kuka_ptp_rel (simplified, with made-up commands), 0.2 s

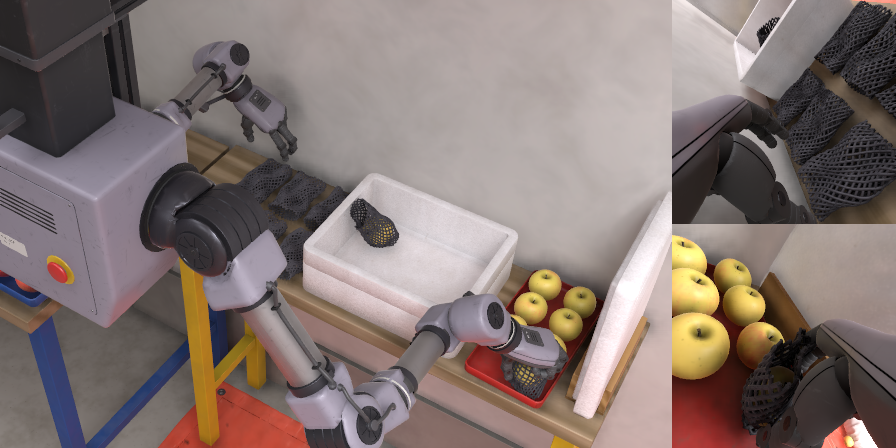R joints -6 36 90 -1 -57 61, 447 -579 41, 9 -9 -99, 67 -73 12, 59, tips 15 7 124, 24 82 125, 5 79 126, -11 40 66, -27 37 59. L joints 43 -4 60 33 -87 -89, 650 129 101, 26 0 -97, 0 100 0, 81, tips 15 1 125, 25 -95 125, 5 -95 126, -11 -40 65, -27 -37 59. Torso joints 518. Base. Camera -650 -794 1376, 63 36 -69, 53 -85 3

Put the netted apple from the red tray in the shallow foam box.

R: PTP_REL {A1 0.17, A2 -0.53, A3 -0.94, A4 -0.48, A5 0.80, A6 -0.09}
R: GRIP(43.1)
R: SET_thumb({thumb_x 0.3, thumb_y 2.5, thumb_z -0.1})
R: SET_index({index_x 0.0, index_y -1.1, index_z -0.3})
R: SET_middle({middle_x 0.0, middle_y -0.9, middle_z -0.7})
R: SET_ring({ring_x 0.1, ring_y 0.0, ring_z -1.6})
R: SET_little({little_x 0.3, little_y 0.1, little_z -3.1})
L: PTP_REL {A1 -0.09, A2 0.02, A3 0.13, A4 0.00, A5 -0.06, A6 0.02}
L: GRIP(81.5)
